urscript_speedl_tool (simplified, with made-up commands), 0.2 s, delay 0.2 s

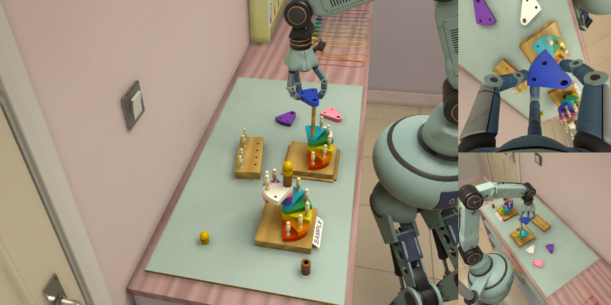R 162 737 1198, 4 100 -1, 22 -2 -98, 43, tips 0 -19 145, 46 26 146, -14 8 146. Base. Camera 978, -4 62 79, 100 7 0

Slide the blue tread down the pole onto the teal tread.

speedl(in_tool([-0.003, -0.002, 0.069, 0.00, 0.00, 0.00]), a=5)
rq_move(205)
set_thumb([0.000, 0.000, 0.000])
set_index([-0.004, 0.008, -0.005])
set_middle([-0.005, 0.000, 0.000])
set_base([0.000, 0.000, 0.00])
